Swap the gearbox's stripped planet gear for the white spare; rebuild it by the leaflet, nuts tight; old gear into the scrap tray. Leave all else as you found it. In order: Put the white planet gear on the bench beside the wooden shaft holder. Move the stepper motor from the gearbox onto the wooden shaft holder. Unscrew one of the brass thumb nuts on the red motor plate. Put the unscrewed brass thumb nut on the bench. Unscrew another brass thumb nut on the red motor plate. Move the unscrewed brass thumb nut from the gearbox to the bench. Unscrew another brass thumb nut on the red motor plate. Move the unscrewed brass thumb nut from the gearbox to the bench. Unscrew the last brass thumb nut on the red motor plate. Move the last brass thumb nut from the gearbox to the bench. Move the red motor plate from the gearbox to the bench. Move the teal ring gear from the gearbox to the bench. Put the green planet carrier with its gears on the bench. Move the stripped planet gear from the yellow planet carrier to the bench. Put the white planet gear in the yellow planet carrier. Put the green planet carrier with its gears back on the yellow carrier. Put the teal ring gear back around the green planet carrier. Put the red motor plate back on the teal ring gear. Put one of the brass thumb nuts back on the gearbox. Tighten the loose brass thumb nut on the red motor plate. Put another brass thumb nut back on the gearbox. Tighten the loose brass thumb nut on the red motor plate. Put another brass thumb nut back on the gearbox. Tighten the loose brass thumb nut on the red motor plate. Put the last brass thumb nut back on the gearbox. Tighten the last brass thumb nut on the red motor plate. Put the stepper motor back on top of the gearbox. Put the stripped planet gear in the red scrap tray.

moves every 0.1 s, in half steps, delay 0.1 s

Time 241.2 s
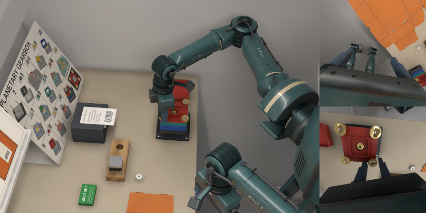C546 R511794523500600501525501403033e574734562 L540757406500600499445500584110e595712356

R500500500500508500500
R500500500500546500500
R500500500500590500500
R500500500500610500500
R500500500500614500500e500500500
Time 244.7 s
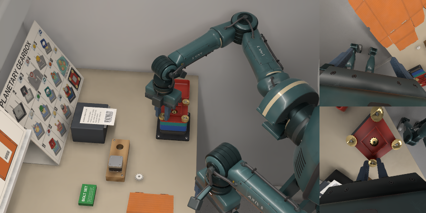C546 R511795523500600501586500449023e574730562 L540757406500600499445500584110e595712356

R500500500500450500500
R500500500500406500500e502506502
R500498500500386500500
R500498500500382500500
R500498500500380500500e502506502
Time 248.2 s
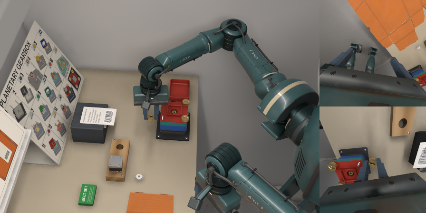C546 R500798523501600501400501503023e566735560 L540757406500600499445500584110e595712356

R474554501500614502500
R476552501500610502500
R480548501500600500500
R488540501500568500500
R494528500502536502500
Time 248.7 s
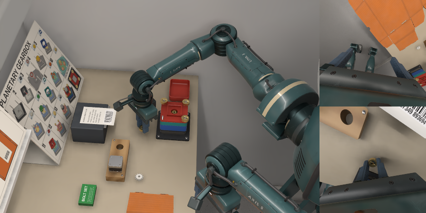C546 R494812524501600501446500584023e559738557 L540757406500600499445500584110e595712356

R498514500500514502500
R502504500500504500500
R502504500
hold
R502504500500500498513
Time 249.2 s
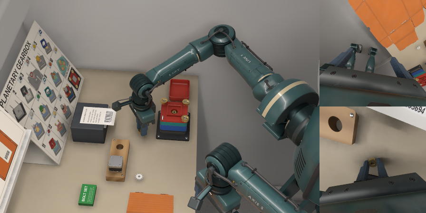C546 R494814524500600501455499589023e558739556 L540757406500600499445500584110e595712356

hold
R500502500500498500500
hold
R500496500500502500500
R504478502500512500500
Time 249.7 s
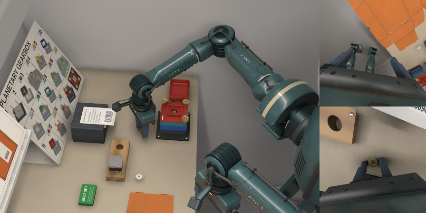C546 R494815524500600501455499589036e558739556 L540757406500600499445500584110e595712356

R508458504500528500500
R518444507500560500497
R529440511500592500500e535486516
R533444514500608500500e541488518
R535452516500610500500e541488516
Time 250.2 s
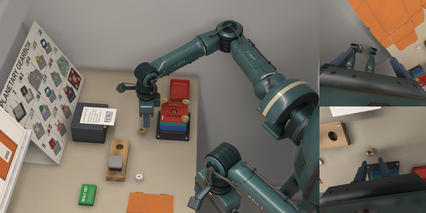C546 R498802525500600501507499600033e563736559 L540757406500600499445500584110e595712356

R537454516500612500500e541486514
R541456518500612500500e545486514
R549464524500612500500
R559476527500612500500
R566486531500612500500e573476511
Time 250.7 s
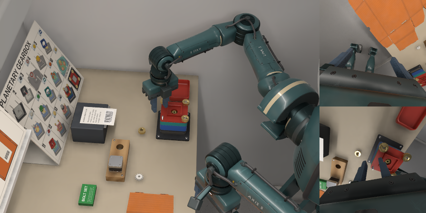C546 R510791531500600501590500544033e576732563 L540757406500600499445500584110e595712356

R568494531500612500500e576482508
R570498531500610500500
R568500531500604498500
R551504524500582498500e558482497
R535506516500558500500e538494496
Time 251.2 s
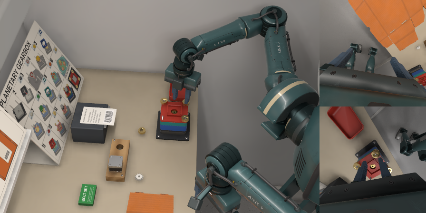C546 R528790539500600501586500449033e596725564 L540757406500600499445500584110e595712356

R516504507500530500500
hold
hold
hold
R500508502500502500500
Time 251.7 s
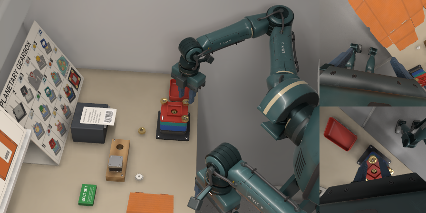C546 R531791540500600501575501434033e602724563 L540757406500600499445500584110e595712356

R498516502500506500500
R498520500500506500500
R498518500500506500500
hold
R500502500
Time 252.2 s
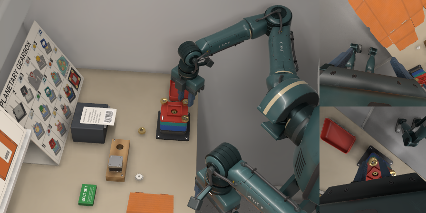C546 R531795540501600501572500430033e601724564 L540757406500600499445500584110e595712356

hold
R500500500500500500480
hold
hold
hold
hold
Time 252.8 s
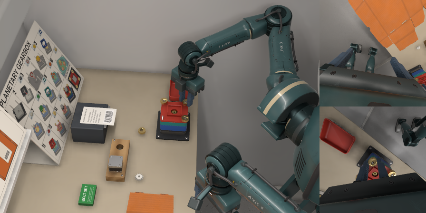C546 R531795540501600501572500430025e600724563 L540757406500600499445500584110e595712356

hold
R500500502500454500500
R500500502500406500500e502510502
R500500502500386500500
R500500502500384498500e498510502
R500500502500386498500
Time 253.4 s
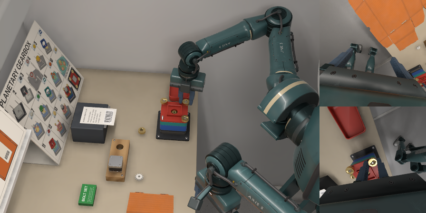C546 R531795540500600501599500488025e601726564 L540757406500600499445500584110e595712356

R500500502500386498500e498512502
R500500502500384500500
R500500502500384500500e502512502
R500500502500386498500
R498500502500386498500e498508502
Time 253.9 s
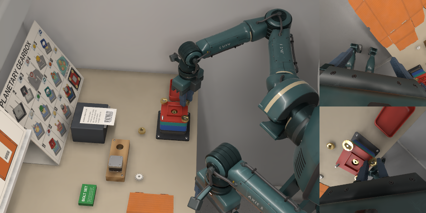C546 R531795540500600501559499581025e601728564 L540757406500600499445500584110e595712356

R498500502500386500500
R498500502500386500500e502510502
R498500502500386500500
R498500502498386500500e502510502
R498500502498386500500
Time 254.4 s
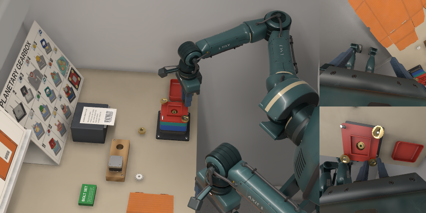C546 R531795540501600501459499591025e601730565 L540757406500600499445500584110e595712356

R498500502498386500500e502512502
R498500502500386500500
R498500502500386500500
R498500500500386498500e498510502
R498500500500386498500
